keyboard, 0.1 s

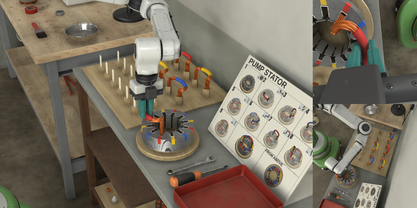R -43 864 1263, -4 100 -1, -90 -4 -43, 14. Base. Camera 1007, -1 55 84, 100 1 0

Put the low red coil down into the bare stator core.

> f13 x14
